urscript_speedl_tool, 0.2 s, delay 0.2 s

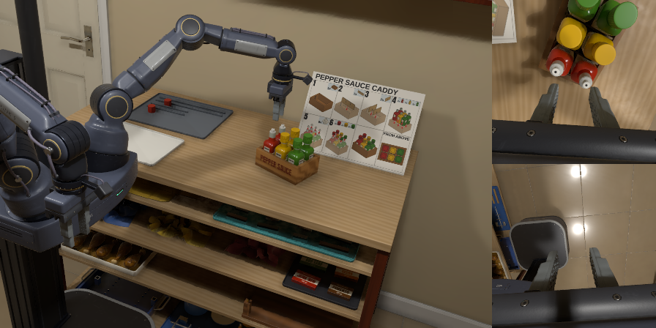R -309 720 893, 0 100 0, -39 0 -92, 40. L 167 767 1666, 0 100 0, -38 0 -92, 40. Base. Camera 962, 4 50 86, 100 -7 0

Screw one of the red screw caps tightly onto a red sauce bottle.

speedl(in_tool([0.000, 0.000, 0.000, 0.00, 0.00, 0.00]), a=5) # right
rq_move(162) # right
speedl(in_tool([-0.103, -0.158, 0.020, 0.00, -0.01, -1.28]), a=5) # left
rq_move(163) # left
set_base([0.000, 0.000, 0.00])
